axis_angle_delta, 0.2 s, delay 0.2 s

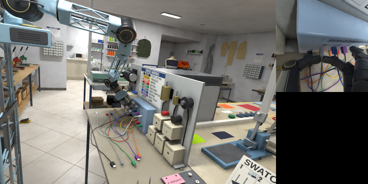R 718 111 122, 53 -41 -74, -17 -91 38, 1, tips 0 -15 157, 30 95 176, 0 9 159, -30 96 176. Base. Camera 230 -982 565, 43 87 -24, 90 -41 11

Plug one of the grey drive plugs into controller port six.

position: 0.5 -0.3 0.2; rotation: -0.01 -0.57 -0.82 0.6; gripper: 2.2; thumb: 0.0 -1.0 0.2; index: 0.0 2.7 -1.7; middle: 0.0 1.4 0.1; ring: 0.0 2.8 -1.8
base: 0.0 0.0 0.0
